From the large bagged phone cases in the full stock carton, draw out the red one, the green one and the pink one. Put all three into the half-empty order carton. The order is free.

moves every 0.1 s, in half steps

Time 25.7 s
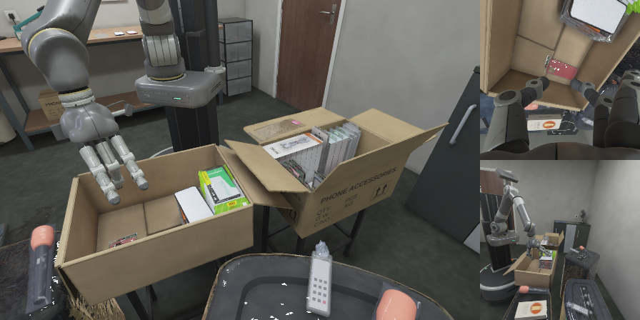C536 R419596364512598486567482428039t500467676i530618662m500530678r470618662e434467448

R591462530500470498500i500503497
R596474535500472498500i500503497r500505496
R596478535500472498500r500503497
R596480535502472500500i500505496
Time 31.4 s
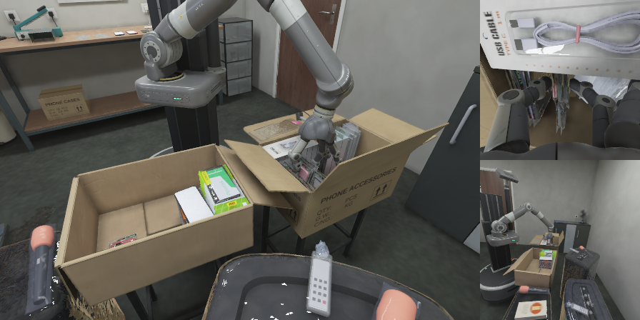C536 R548627413481598491590521539031t500472676i530624657m500527678r470625657e501498468

Rt500509497i500493506m500487496r500493506
Rt500511496i500493506m500483494r500493506
Rt500511497i500492506r500492506
Rt500511497i500492506m500484495r500492506
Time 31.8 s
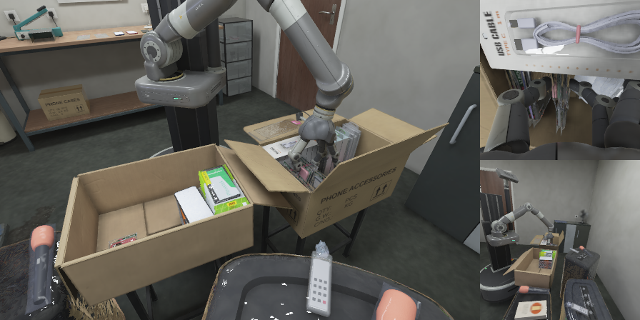C536 R548627413481598491590521539027t500474675i530617663m500524677r470617663e501498467

Ri500492506m500484495r500492506
Ri500492505r500492505
R498496500504500493500i500492505r500492505
R498492500506500485500t500510497i500492505m500485495r500492505
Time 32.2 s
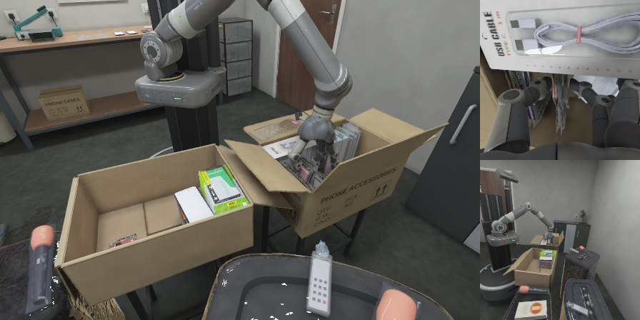C536 R548627413484599493590517539027t500474675i530606671m500525678r470606670e500497467

R496492499509500480500t500509497i500492505r500492505
R498492500510500478500i500492504m500486496r500492504e463470474
R497494497510500478500i500495502e463472474
R496498499509500480500t500508498i500497501r500496502
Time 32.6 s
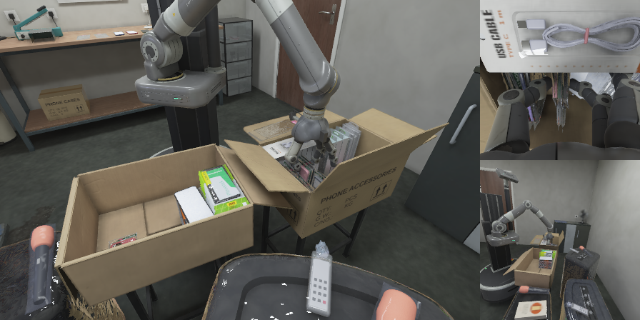C536 R548626413501600500592500540028t500474675i530597675m500525678r470597675e492491461

R497500497505500487500i500497501m500487496r500497501
Rt500506498i500498501m500490497r500498501
R503502503500500502500t500502499i500500501m500497499r500500499
R503500503499500504500t500499500i500502499m500501500r500502499
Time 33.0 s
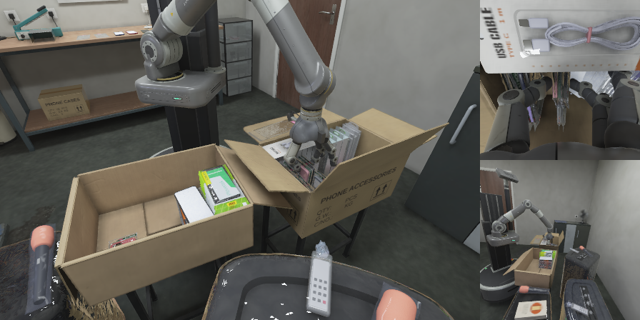C536 R548626413503600501592497540029t500474675i530597676m500526678r470595676e490490459

Rt500498500m500502500
Rt500497500m500503500
R498490500t500497500
R498478500
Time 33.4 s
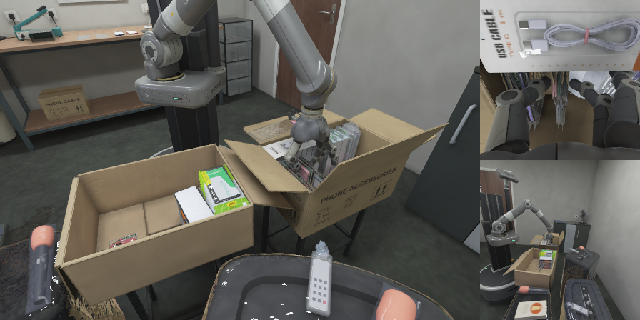C536 R548625413503600501591497540034t500471676i530598675m500529678r470597675e490490460

R496470499t500498500i500512493r500512493
R497470497t500498500i500519489r500519489
R497470497503500497500i500520488r500520488
R493470496503500495500t500504500i500517487m500496500r500518487
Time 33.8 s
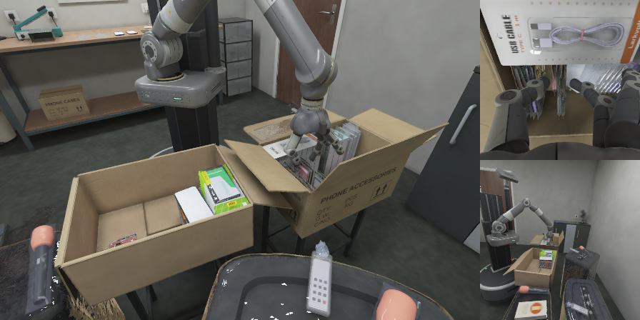C536 R547618412504600502591495540037t500469676i530617664m500529678r470617663e487486460

R487480493504498491500t500511500m500488500
R486488490505496489500t500511500m500488500
R483494487505494489500t500512500m500488500r500502498
R486494490505496489500t500502500i500501500m500497499
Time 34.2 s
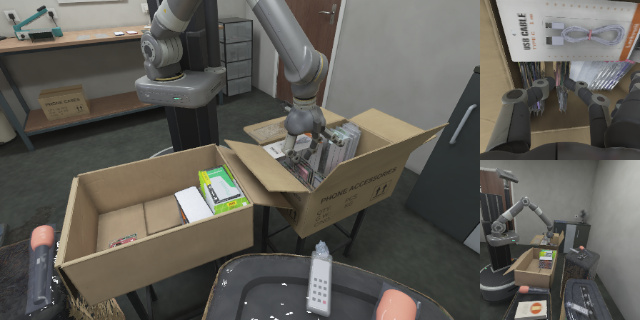C536 R544615410512599505589487543012t500481676i530624657m500516678r470624657e480482457

R491496494504498493500t500505498i500498502m500492497r500498502
Rt500502500i500500501m500499500r500500499
Rt500504499i500498502m500494499r500498502
R500500502t500507498i500493506m500490496r500495504
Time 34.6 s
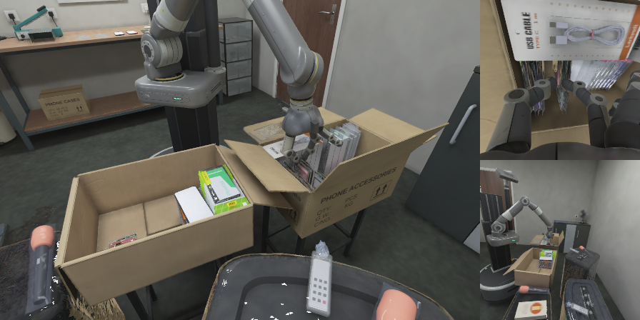C536 R543615410514599507589484543005t500484675i530624658m500512677r470621660e478481455

Rt500499500i500501499m500501500r500503497
Rt500502499i500499500m500497499r500502498
R500500500t500500502i500504496m500505503r500504496
Rt500501500i500501499m500499500r500501500
Rt500505498i500496503m500492497r500494505
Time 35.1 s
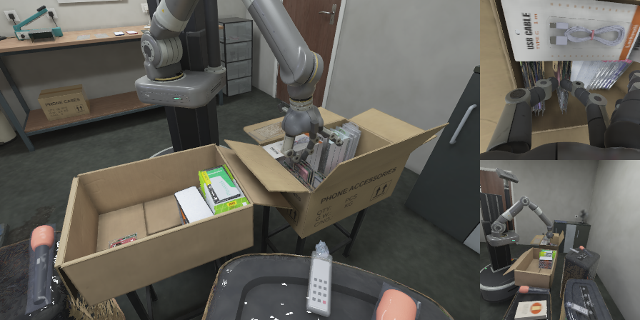C536 R543615410514599507589484543002t500485675i530623658m500510677r470623658e478481455

Rt500501500i500501499m500499500r500501499
Rt500497501i500502498m500504502
Rt500500501i500501500m500501501r500501499
Rt500499501i500502498m500504501r500502498
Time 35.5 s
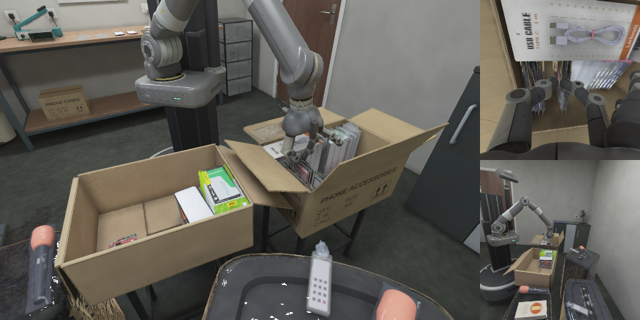C536 R543615410514599507589484543002t500485675i530624658m500510677r470623658e478481455

hold
hold
R500508500i500505496m500501501
R498514500i500505496
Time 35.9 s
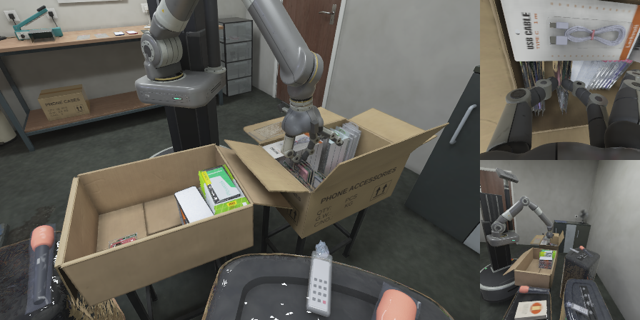C536 R543615410514599507589484543004t500485676i530620661m500513678r470625657e478482454

R498514500
R498512500
R496510499
R497508497
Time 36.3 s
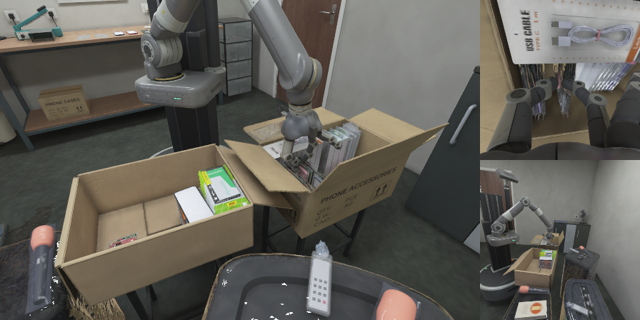C536 R543619410514599507589484543005t500485676i530625657m500513678r470625657e479483453

R497508497
R496510499
R496510499
R496510499
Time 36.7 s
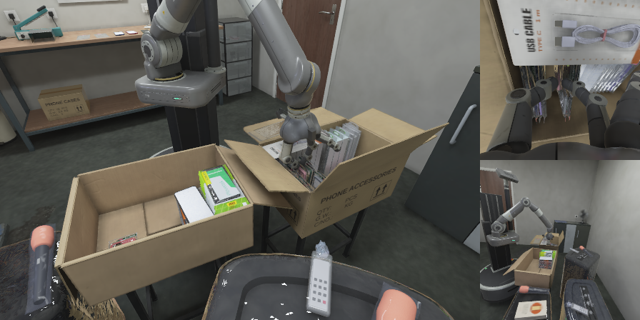C536 R542620409514599507589484543005t500485676i530625657m500513678r470625657e479484452

hold
hold
R498502500502500500500t500503501m500495500
hold
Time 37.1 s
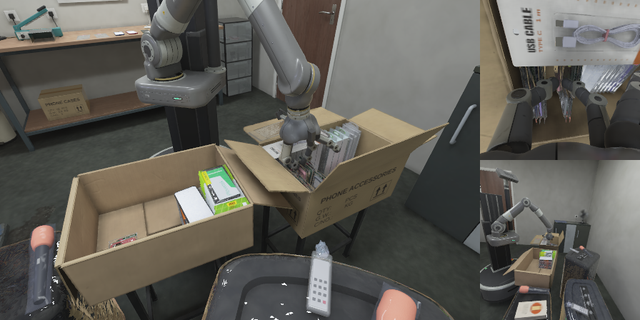C536 R542621409514599507589484543002t500487675i530625657m500512678r470625657e479484452

R498502500500500500500t500504501m500494500
Rt500501499i500499500m500496498r500499501
Rt500505497i500497503m500489494r500496503
Rt500509495i500493506m500483491r500493506
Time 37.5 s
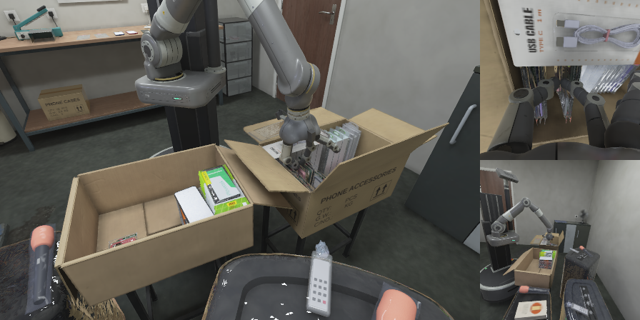C536 R542621409514599507589484543000t500489676i530624658m500509678r470623657e479484452

Rt500510495i500493506r500492506
Ri500491507m500483492r500492506
R500494500i500492506r500492506
R500488498i500495503r500492505
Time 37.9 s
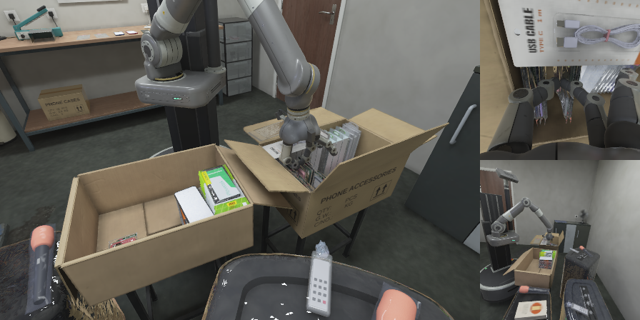C536 R542621409514599507589484543000t500490675i530610669m500508678r470614665e479484452

R500486498i500498501r500492505
R500484500r500492505e499494510
R500472500i500503498r500493504e497488514
R500458500r500493504e490482516
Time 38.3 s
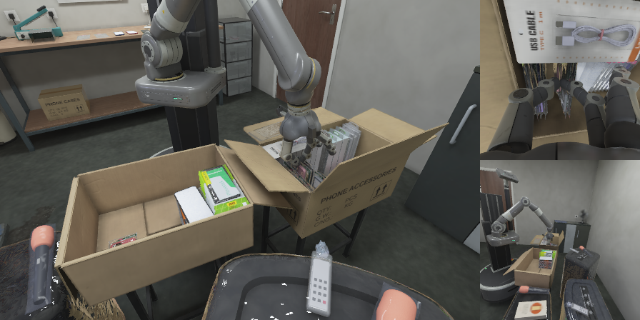C536 R542617409514599507589484543000t500490675i530603673m500508678r470605671e478482454

R500442498r500493504
R500430498
R500412500r500495503
R498400500
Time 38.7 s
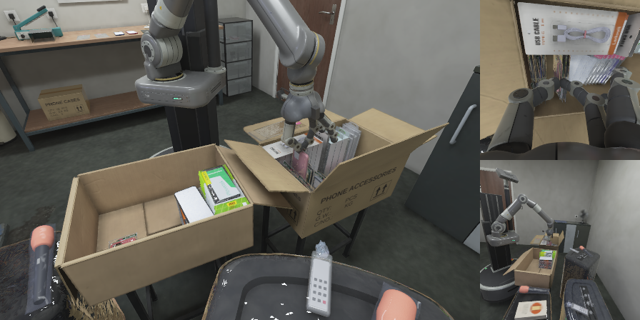C536 R542601409514599507589484543000t500490675i530604673m500508678r470598675e473476459

R498398500
R498402500
R500418500
R500440500
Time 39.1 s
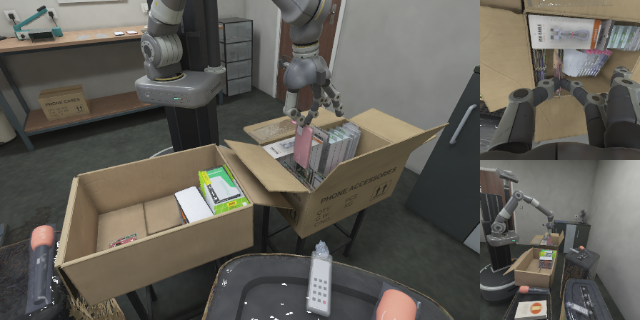C536 R541582408515599507589484543000t500490675i530605672m500508678r470596676e466469464

R500470498
R500492500
hold
hold
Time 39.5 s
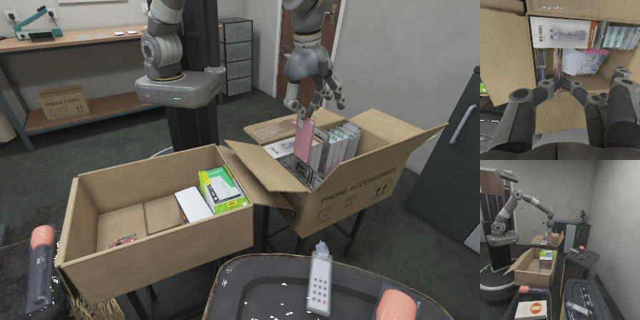C536 R542576408514599507589484543000t500490675i530605672m500508678r470596676e465469465

R490478498500504500500e493492513
R479454495500508498500e480482522
R469430492499512496500
R461418490499516496500
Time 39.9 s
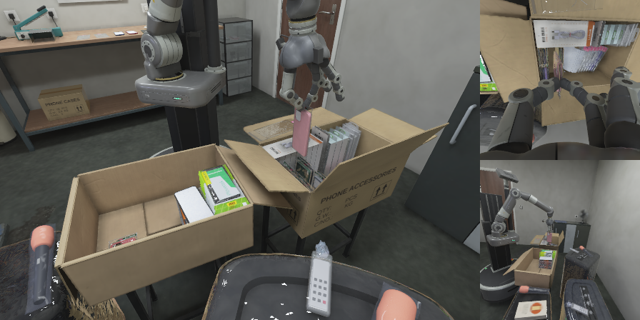C536 R538567407516599506591483538000t500490675i530605672m500508678r470596676e460465469

R452412486497520495500
R445416482497522495500
R438434478498528493500
R430456474498532493500
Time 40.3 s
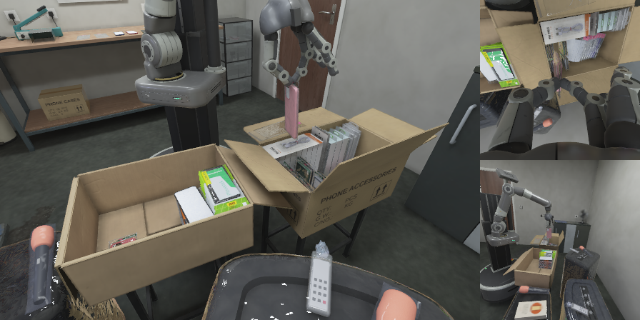C536 R526550403522598500595479522000t500490675i530605672m500508678r470596676e448459476

R427478471498534491500
R427494469498534491500
R427502469496534493500
R429504469496534493500
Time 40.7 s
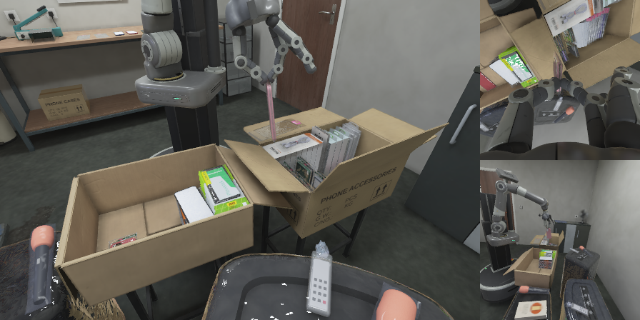C536 R512547397527596493596473500000t500490675i530605672m500508678r470596676e437456482

R429504469496534491500
R430506468496532491500
R427506469496534491500
R426508468496534491500
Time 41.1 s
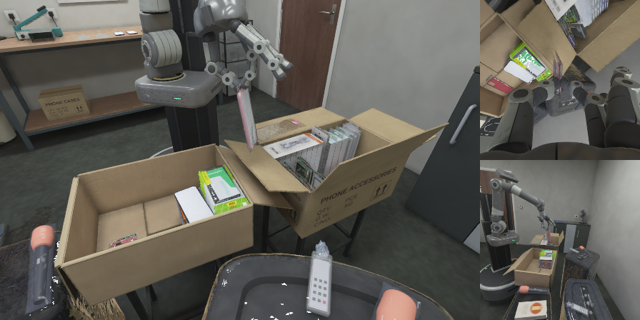C536 R494548389531593481590465473000t500490675i530605672m500508678r470596676e430455487

R424510466496534493500
R424514466496534493500
R420518465496534491500
R416520464496534491500
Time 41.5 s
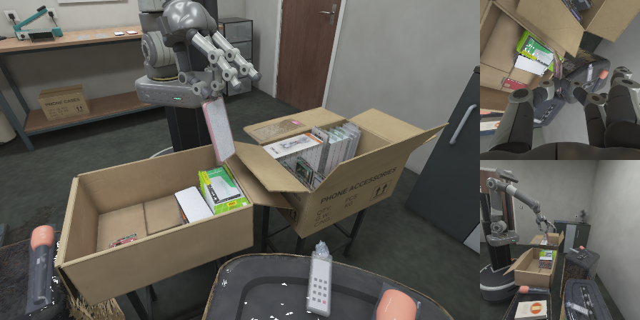C536 R476552382531590471577458452000t500490675i530605672m500508678r470596676e426454490

R417522462496534493500
R418524465496534493500
R416524464496534491500
R417524462496534491500
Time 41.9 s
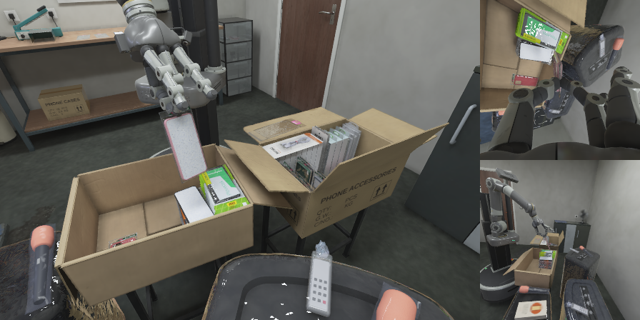C536 R460556374528588462561453437000t500490675i530605672m500508678r470596676e425454489

R417526462496534493500
R419534463496532493500
R428550465496530493500
R440570468497524495500
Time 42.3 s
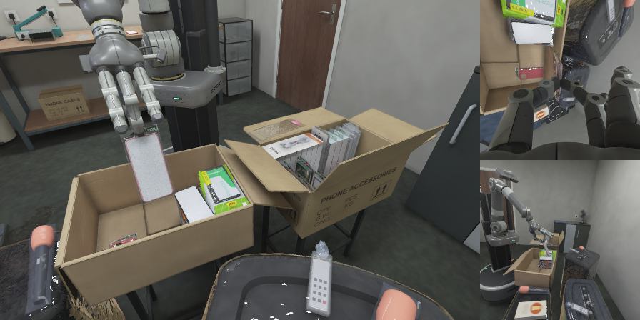C536 R440565365523585452538447424000t500490675i530605672m500508678r470596676e427455482

R462586478499514498500
R479596484499508498500e527520426
R492600490e524524424
R498600491
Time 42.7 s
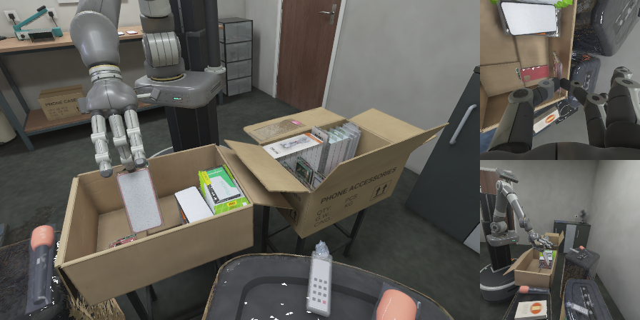C536 R434585360521584450530446422000t500490675i530605672m500508678r470596676e432459466

R500598492
R501596494t500510496m500484493r500499500
R501580496
R501560496
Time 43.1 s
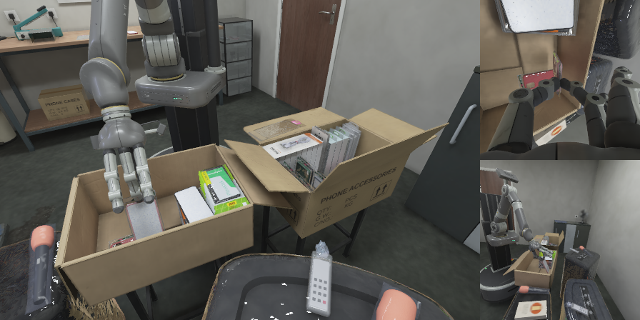C536 R433606359520584450530446421000t500490675i530605672m500508678r470595676e432467449

R503532497
hold
hold
hold
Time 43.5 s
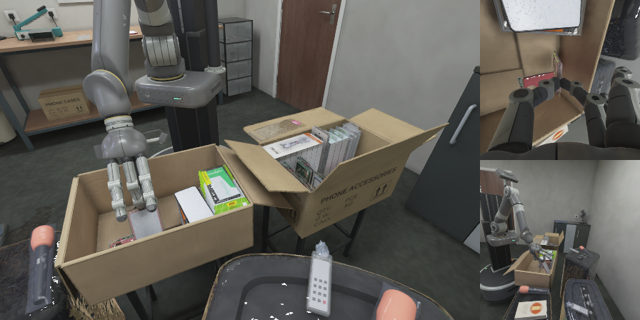C536 R433610358520584450531446422000t500490675i530605672m500508678r470595676e433469445

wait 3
R502500500
hold
hold
R500498500
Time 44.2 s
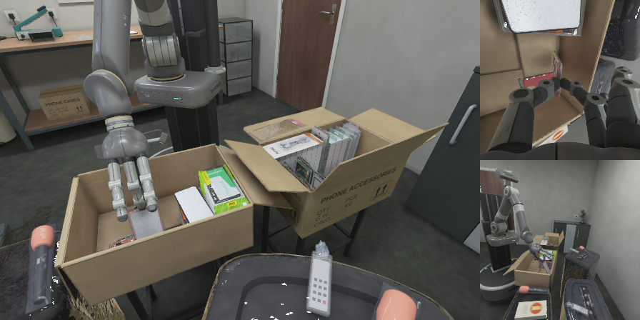C536 R434610358521584450531446422000t500490675i530605672m500508678r470595676e433469445

hold
R501504496
R503516488
R506524485
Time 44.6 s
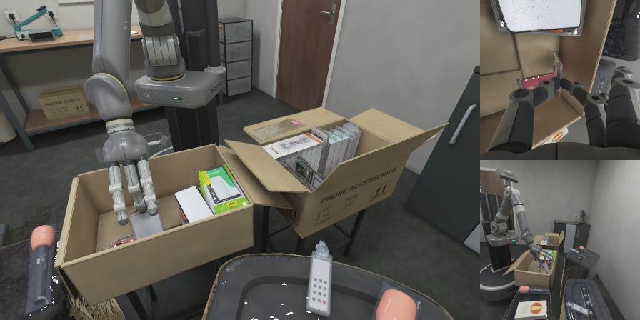C536 R434611357521584450531446422000t500490675i530605672m500508678r470595676e434470444

R506524483
R503516486t500506497i500502499m500491496
R502504492t500501500i500501500m500499500
R501494496498500500500t500499500m500501500
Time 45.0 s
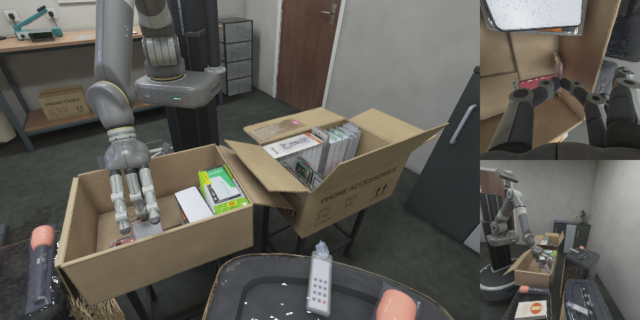C536 R435615354521584450531446422000t500489675i530606672m500509678r470595676e435473440

R500494498496500499500t500497500m500502500
R500498500496500499500t500496499m500503499
R500500502496500499500t500492500i500505497m500507499r500507497
R496504509496500499500t500484500i500508495m500515500r500518490
